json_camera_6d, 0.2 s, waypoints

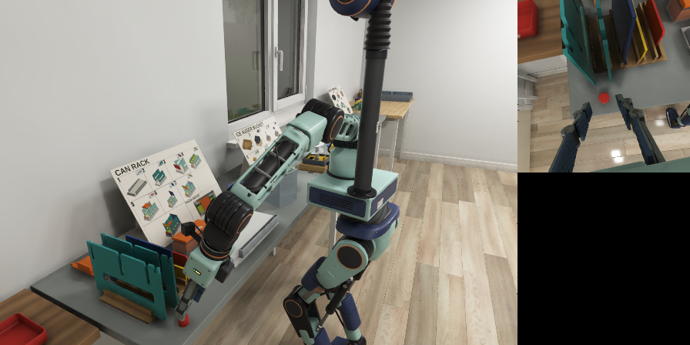R -159 299 763, -38 79 48, 40 -33 86, 52. Base. Camera 620, -2 -94 -35
{"arm": {"position": [-0.159, 0.299, 0.763], "rotation": [-0.836, -0.514, 0.190, 0.398, -0.331, 0.855], "gripper": 0.052}, "base": [0.000, 0.000, 0.000]}

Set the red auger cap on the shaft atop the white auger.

{"arm": {"position": [-0.164, 0.304, 0.764], "rotation": [-0.837, -0.514, 0.189, 0.395, -0.328, 0.858], "gripper": 0.052}, "base": [0.000, 0.000, 0.000]}
